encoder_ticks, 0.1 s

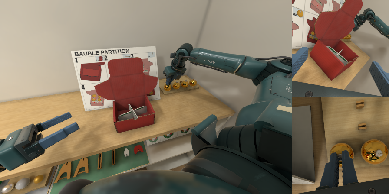R joints 122 82 -117 105 -97 76 33, 465 -458 893, 36 -7 -93, -19 -98 1, 8. L joints 14 27 -9 131 -90 61 -12, 381 47 964, 24 -97 -7, -90 -25 35, 110. Torso joints 270. Base. Camera 101 -47 1208, 65 -43 -63, -55 -84 0
3431,2985,718,3240,945,2907,2429,8,2209,2351,1941,3539,1026,2741,1909,110,270,0,0,2048

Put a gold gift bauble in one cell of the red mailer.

3438,2987,724,3244,948,2920,2430,0,2209,2351,1941,3539,1026,2741,1909,110,270,0,0,2048
